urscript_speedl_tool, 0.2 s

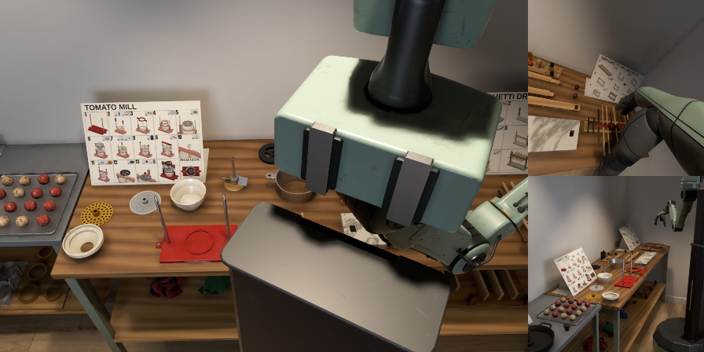R 697 796 766, 0 100 0, 48 0 88, 115, tips 19 -13 147, 30 125 149, 8 126 150, -14 48 80. Base. Camera 1948, -1 72 70, 100 2 0

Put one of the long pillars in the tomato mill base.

speedl(in_tool([0.002, 0.002, 0.000, 0.00, 0.00, 0.00]), a=5)
rq_move(0)
set_thumb([0.000, 0.000, 0.000])
set_index([0.000, 0.000, 0.000])
set_middle([0.000, 0.000, 0.000])
set_ring([0.000, 0.000, 0.000])
set_base([0.054, 0.003, 0.51])
